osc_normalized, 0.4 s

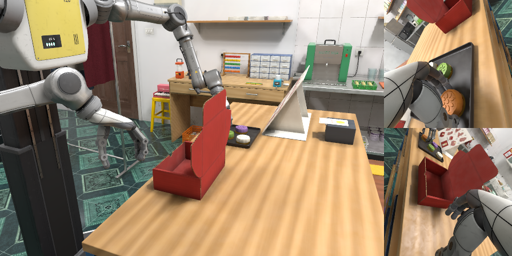R 487 -197 1018, 14 -11 -98, 58 82 -1, 71, tips 11 7 134, 25 95 136, 6 94 135, -11 95 131. L 530 512 879, 15 11 -98, -57 82 0, 52, tips 13 -17 134, 25 -84 135, 6 -86 135, -12 -81 131. Base. Camera 943 -759 1366, -38 85 -35, 91 41 -1

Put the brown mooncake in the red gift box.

[0.000, 0.000, 0.000, 0.000, 0.000, 0.000, -0.38, 0.000, 0.000, 0.000, 0.000, 0.000, 0.000, 0.000, 0.000, 0.000, 0.000, 0.000, 0.000, 0.001, 0.000, 0.064, 0.000, 0.000, 0.000, 0.32, -0.003, -0.007, -0.002, 0.000, 0.018, -0.002, 0.000, 0.017, -0.001, 0.000, 0.017, 0.000, 0.000, 0.000, 0.000]
